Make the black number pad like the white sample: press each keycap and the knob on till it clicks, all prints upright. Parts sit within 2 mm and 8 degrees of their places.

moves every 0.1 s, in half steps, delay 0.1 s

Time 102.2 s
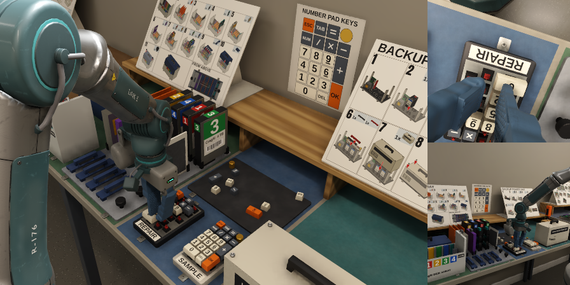C534 R469663420499600501430498571017e450539349

R533468504501498501500
R565480514501494501500
R592492522503492503500
R610498527504490504500
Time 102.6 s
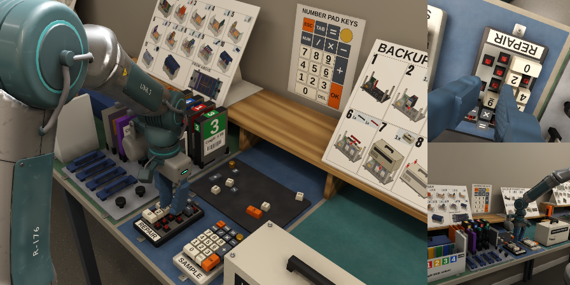C534 R480660423497600502427496569021e455540350

R615498526506490503500
R616498527504490502500
R614498528504492502500
R617498530504492502500
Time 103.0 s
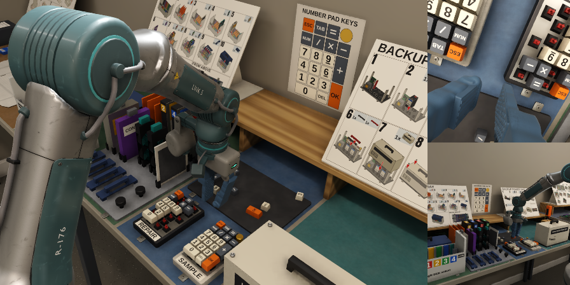C534 R504659429494600505423492563021e467546356

R615500527504492502500
R607510525502490503500
R593524522502492503500
R566530516503494500500
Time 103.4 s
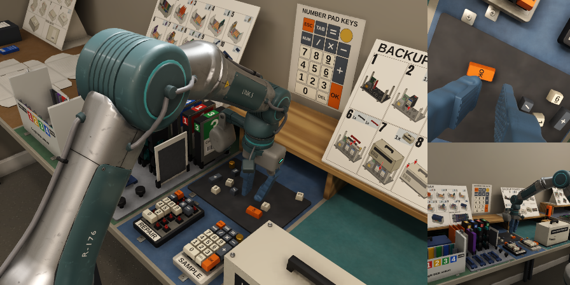C534 R526662435490599506419488558021e481556364

R536528506
R511514502
R502504499502500499500
hold
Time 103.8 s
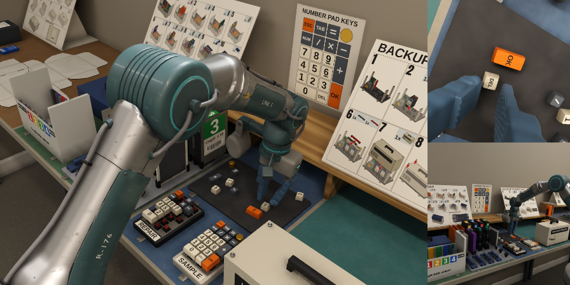C534 R531666436490599507419488557021e485559366

hold
R499508498
R499518498
R499524498
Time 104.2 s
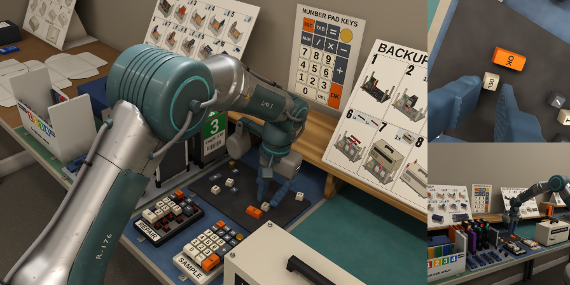C534 R531668436490599507419488557021e485560366

R501522497
R499512496
R502502496500500500487
hold
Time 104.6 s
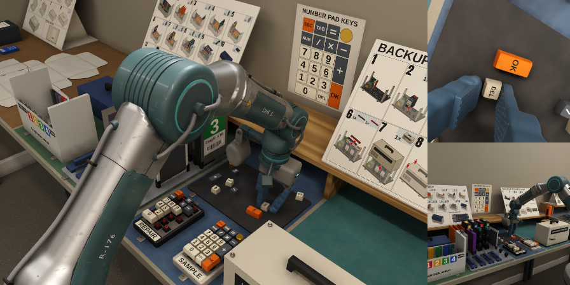C534 R531671436490599507419488557021e486561367

hold
hold
R499494498
R499468498500500500494
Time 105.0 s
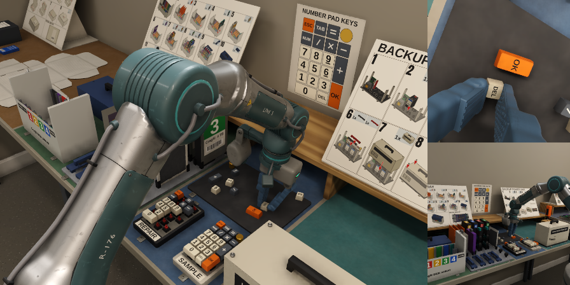C534 R531671436490599507419488557014e486561367

R498442497500502500500
R484436491500514500500
R466452487501528502500
R436472478501552502500
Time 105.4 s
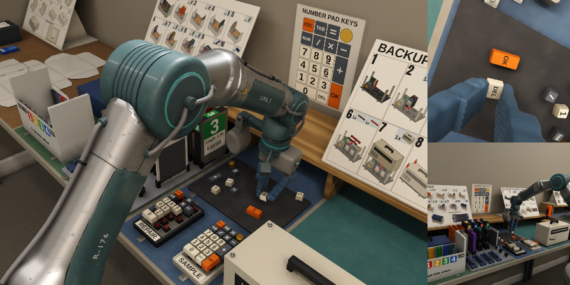C534 R528661435491599508425488565014e482555363

R412488467501572502500
R394496463504586501500
R391496460504590501500
R391496459504592502500
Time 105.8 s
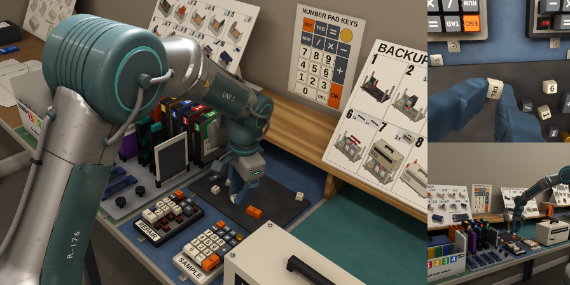C534 R509660428497599514471486595014e468544353

R391496459503594503500
R392496459504592503500
R392496460504590502500
R399502463502584502500
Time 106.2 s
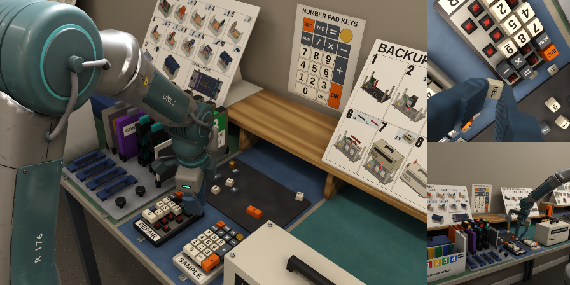C534 R487660420506599516535483592014e454537342

R408508466503578501500
R435512474501556502500
R463512483501534502500
hold
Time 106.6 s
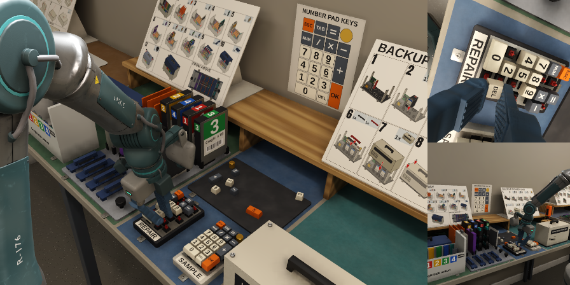C534 R473662414513598513569482570014e447535339

R496502496
R500498497500502500500
hold
hold
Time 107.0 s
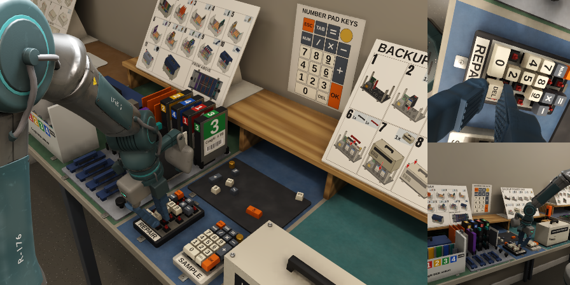C534 R472663414513598512570482569014e447535339

R500498497
R500502497
R500510497
R500514497
R500512497
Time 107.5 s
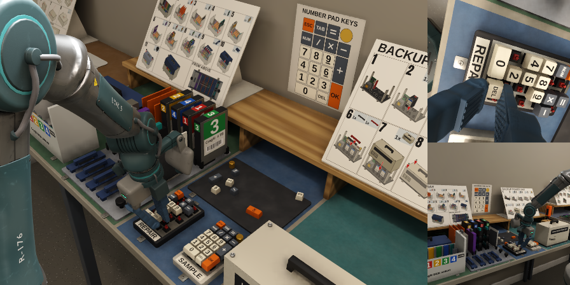C534 R472665414513598512571482569014e448535341

R500506497501500499510
R500500497501500499504
hold
hold
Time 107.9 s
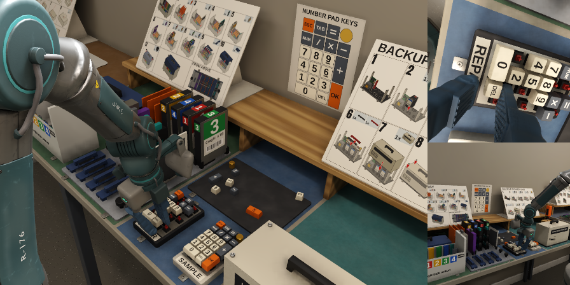C534 R472666414513598513570482569023e448536341

hold
hold
hold
hold
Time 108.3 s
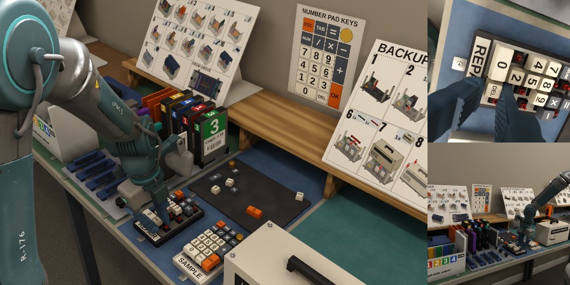C534 R472666414513598513570482569018e448536341

hold
hold
hold
hold
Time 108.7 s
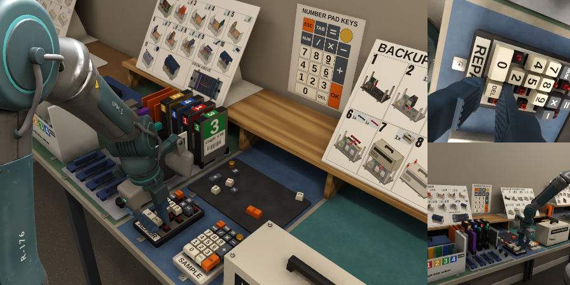C534 R472666414513598513570482569018e448536341

R500488497492500509500
R499478496483500517500
R491480489482500518500
R484492482487500513500
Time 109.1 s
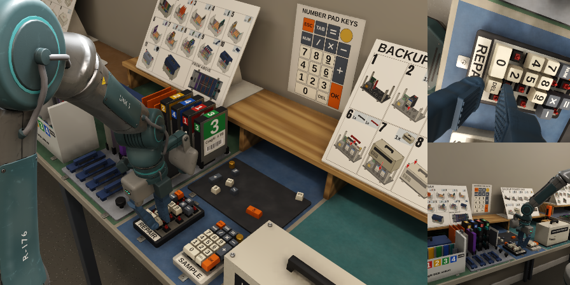C534 R472663414505600504571494570018e449536343

R487502485493500507500
R493508493
R499518499
R500524497
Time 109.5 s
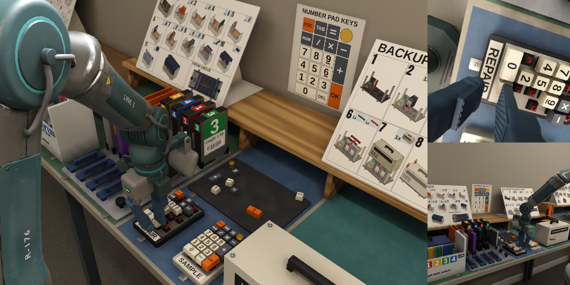C534 R470664412501600501571498570018e450537344

R500524497
hold
hold
R500504497
R503486500499500499503
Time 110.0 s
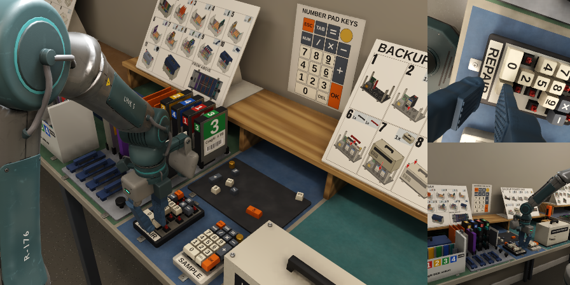C534 R470664412501600502572498570018e450537344

R514474508501500499500
R530470521504500496500
R558480543510500490500
R582492565514500486500
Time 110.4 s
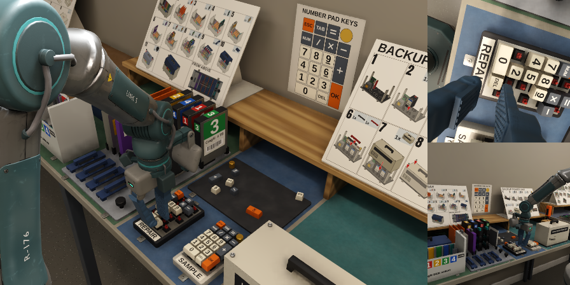C534 R474660415503600503571496570021e451537344

R598496577515498484500
R602498581517498483500
R605496582517500483500
R604498580517500483500
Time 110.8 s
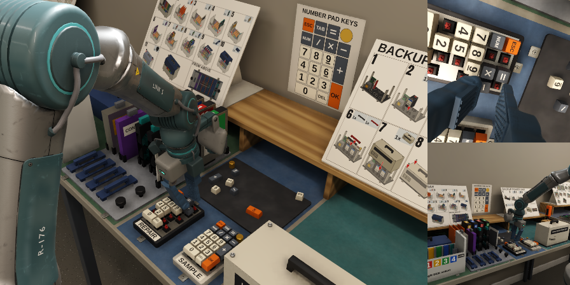C534 R494660431513598514570481569021e458542353

R597510575517500483500
R586522567516500484500
R559530545511500489500
R532528524507500493500
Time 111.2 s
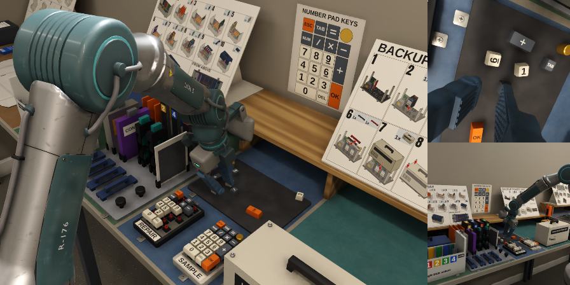C534 R513663446523595523567468566021e465548362

R511516509
R504504501503500497500
hold
hold
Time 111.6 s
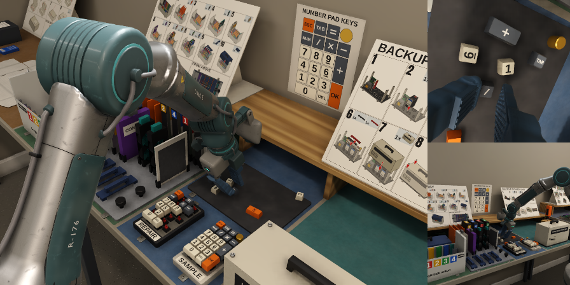C534 R516666449525594525566465566021e466550364

R500506497
R500516497
R499518496
R499512496500500500496
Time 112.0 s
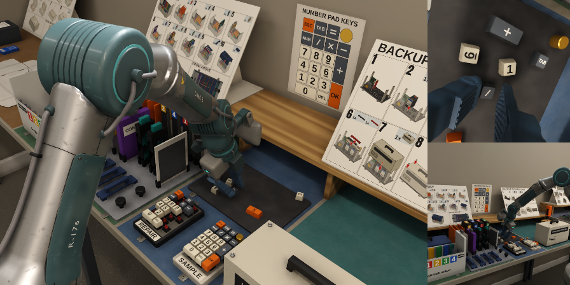C534 R516669448525593525567464566021e467551365

R499506496
R499502496500500500493
hold
R499498496500500500494
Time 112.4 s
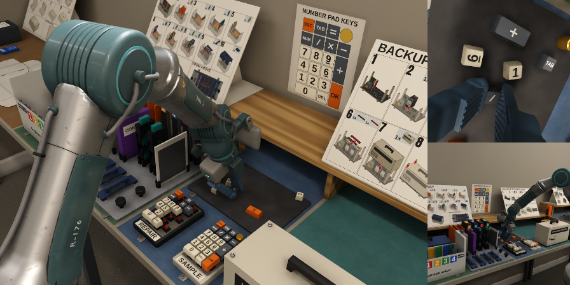C534 R516670448525593525567464566014e467551365

hold
R499498499500500500495
hold
R500494497
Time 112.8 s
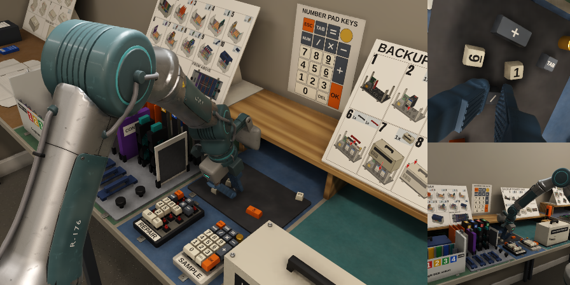C534 R516670448525594525566465566012e467551366

R500470497
R500444497501498499500
R489436494501486499500
R476452490501470499500
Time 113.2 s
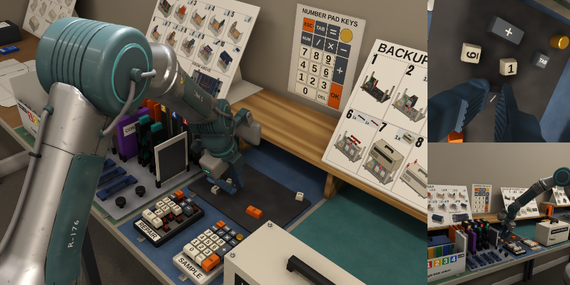C534 R515664448525593526565464567012e465548361

R457474483501450499500
R443490477502432499500
R436496473502424499500
R435498472503422501500
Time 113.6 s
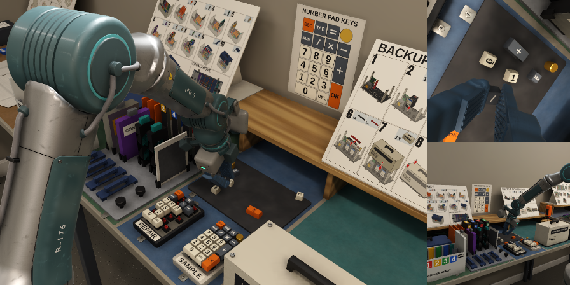C534 R506659445515593534535463586012e462543354

R432498472501420502500
R427498468500414502500
R423498467502408502500
R422502465502408502500
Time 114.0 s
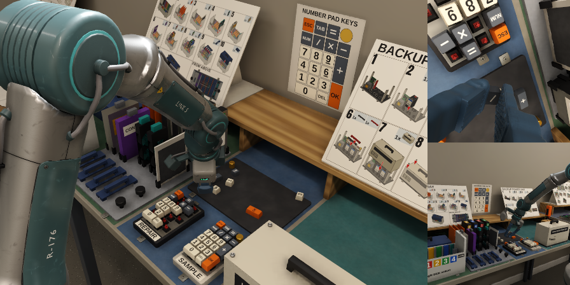C534 R491659439493592538481461590012e461541349

R425504466501414502500
R443506475501436503500
R465508484501460503500
R485506490500482503500
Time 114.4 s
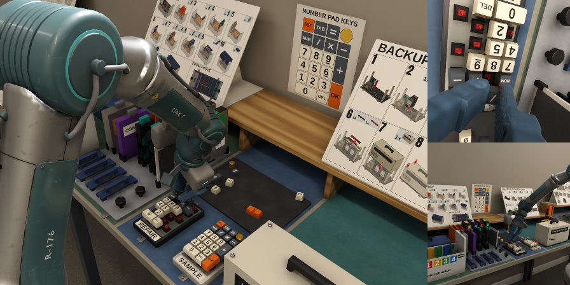C534 R478660434474591531439459568012e461541350

R494502495499494501500
R500498497
hold
hold
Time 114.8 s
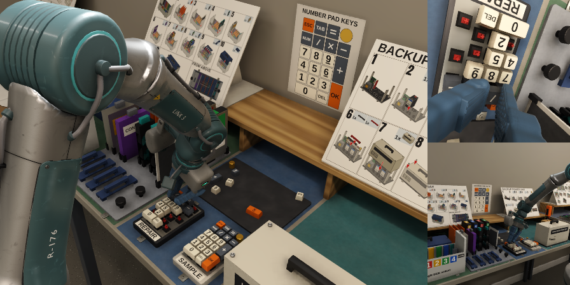C534 R477661433472591529436459565012e462541351

hold
R500500494
R500504494499500499500
R500506494
R500508497
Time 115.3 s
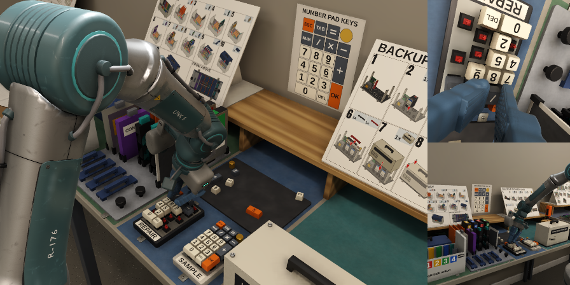C534 R477662433472592528436460566012e462542351

hold
R499502499500500500510
R499498499500500500505
hold
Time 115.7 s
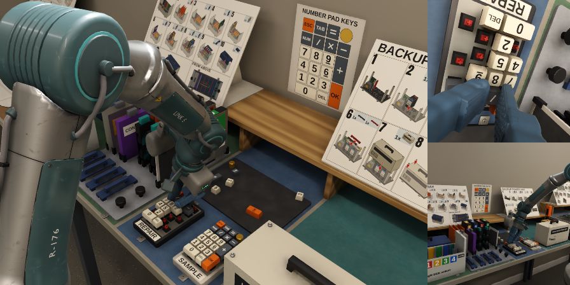C534 R477663433472592528436460566015e462542352

hold
hold
R500502497
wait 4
R500498497489500489500
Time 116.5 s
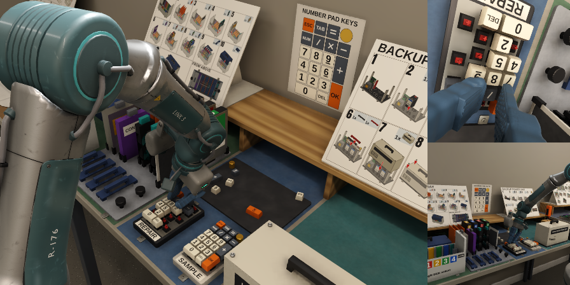C534 R477663433472592528436461566016e462542352

R500494497477500478500
R504494493473500471500
R510496487474500472500
R510500490484500482500
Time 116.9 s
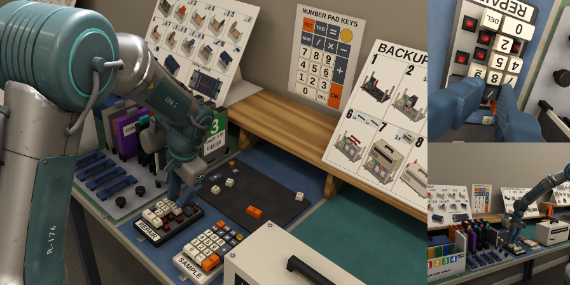C534 R478663432487598513431482570018e458542354

R503506494493500493500
R501516496
R500522497
R499524499
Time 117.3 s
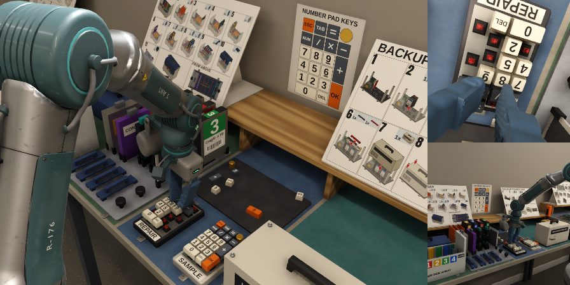C534 R479664431493599508431489571018e457543356

hold
hold
R500504497
R501488499500500500503
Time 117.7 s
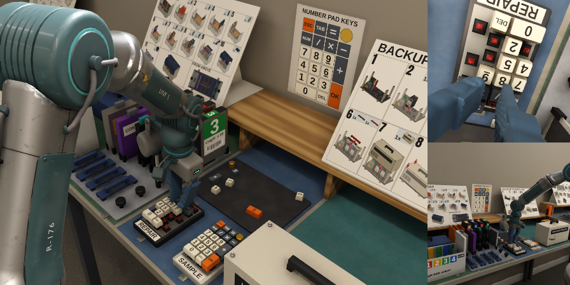C534 R479664431492599508431489571018e457543356

R517478500503504500500
R540472502507510504500
R578480508511518508500
R610492517516526512500
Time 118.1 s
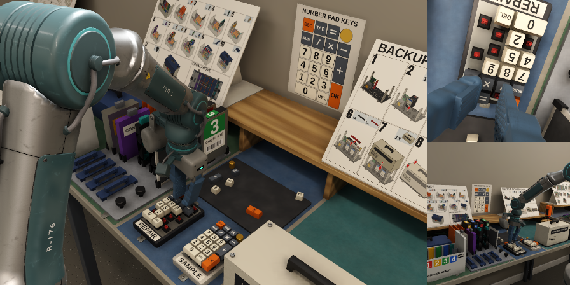C534 R484660432491599511434486574021e461543354

R629498518520530514500
R635498521520532513500
R639496520522532510500
R639496521523534509500
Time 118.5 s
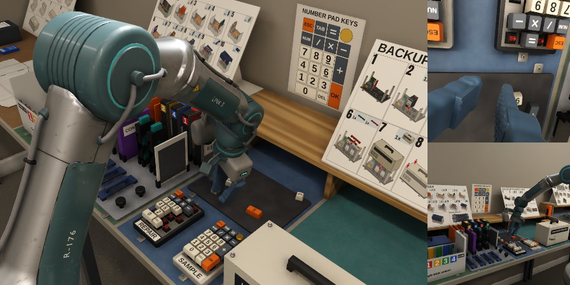C534 R511660436485595526453470583021e475548356

R639496519525534509500
R638498521525532507500
R630508519524530505500
R614516518520528502500
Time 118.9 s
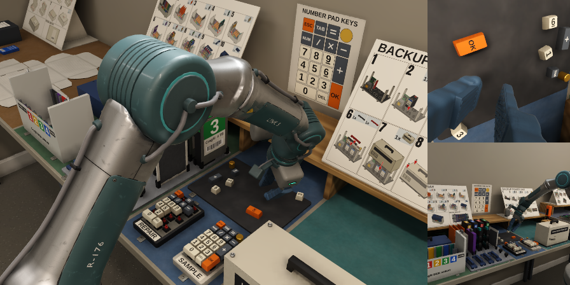C534 R539660441486588545475453585021e490557356

R579522513514520502500
R543520507508512500500
R515512505
R502502502502502498500
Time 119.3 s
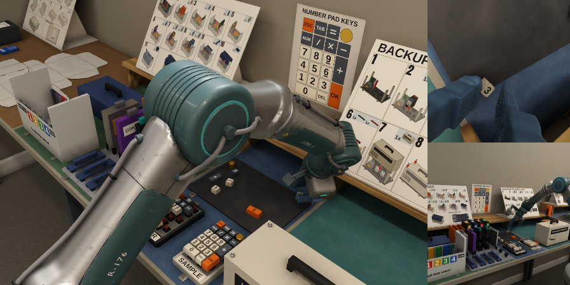C534 R554664443491584553487446583021e497562357

hold
hold
hold
hold
R496498499
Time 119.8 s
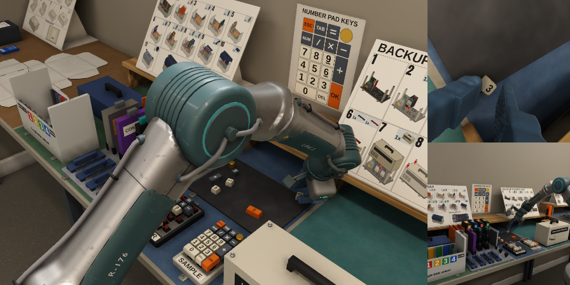C534 R554664444491584554487445583021e497562357

hold
hold
R498498500
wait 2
R501506494500500500480
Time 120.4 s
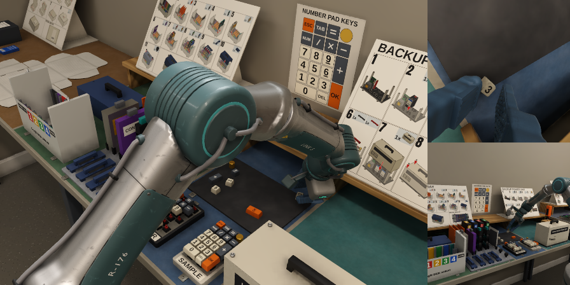C534 R554665444491584554487445583021e497562357

R502514490
R500516490
R499510496
R498508498
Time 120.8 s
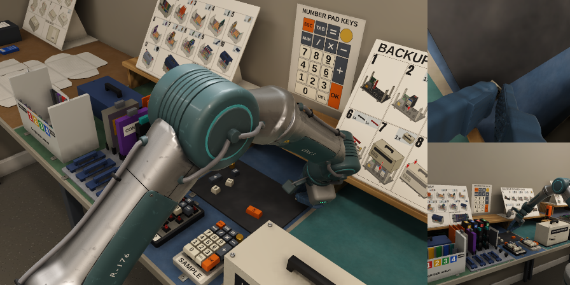C534 R554668443491584554487445583000e498563357

R498508500
R488504500
R476504500
R465504503
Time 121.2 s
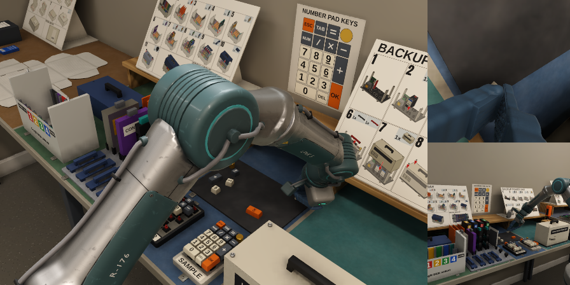C534 R553668443492583554487445582000e497562357

R463504502
R465504503
R465504501
R465504501
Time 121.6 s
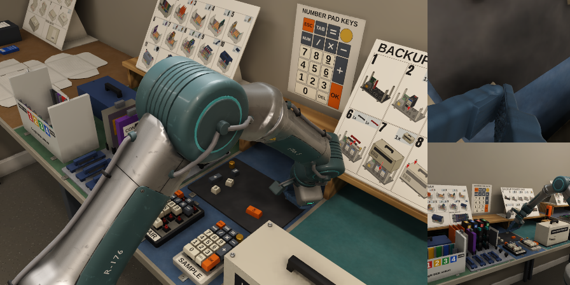C534 R546668443492583554487445582000e494560357

R465504503
R465504503
R464504500
R465504501
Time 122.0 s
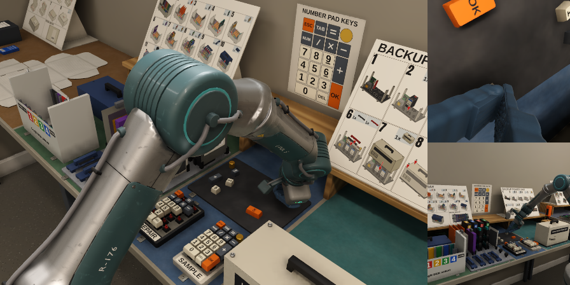C534 R540668444492583554487445582000e491557357

R467502501
R478498501
R488492500
R496490499
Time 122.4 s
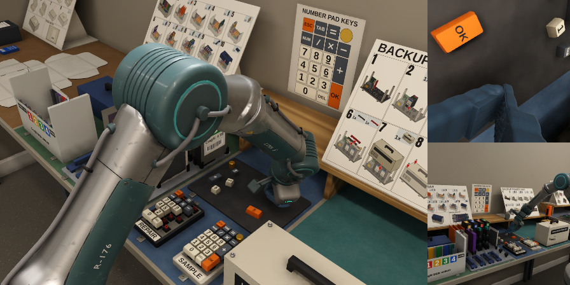C534 R536668445491584554487445583000e488556357

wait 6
R500496498
hold
hold
hold
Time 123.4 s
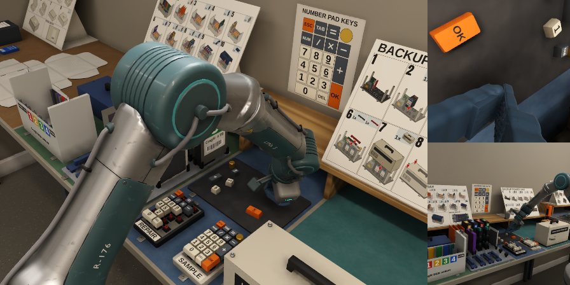C534 R536667444491584554487445583000e488556357

R500486498
R498478500500498500521
R498476502496488499500
R495484503488474496500
R495492505479452492500
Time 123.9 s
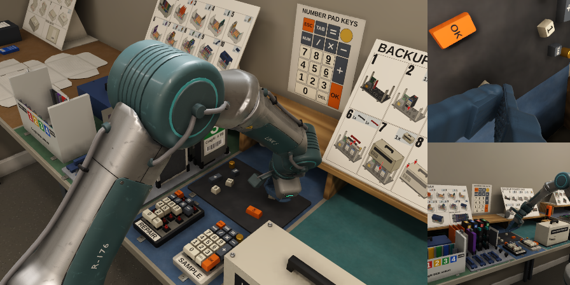C534 R536664445489585552482447583016e488556357

R494498507472432489500
R495500507468420482500
R496502507469418477500
R495502506474422474500
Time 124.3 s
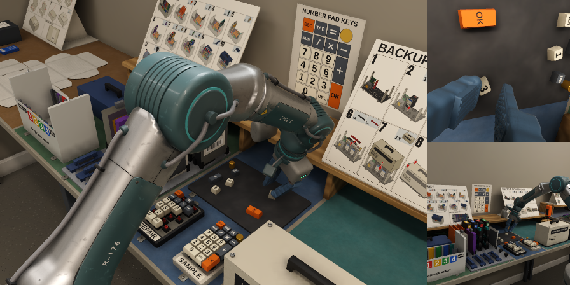C534 R535664446479594525439467572021e490564367

R499506504480430475500
R501508504488450481500
R501508502494472490500
hold
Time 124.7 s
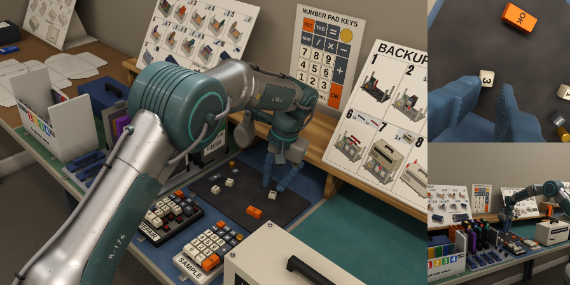C534 R535665447488599506410486542021e489569373

R499500498499498498500
R499498498
hold
hold
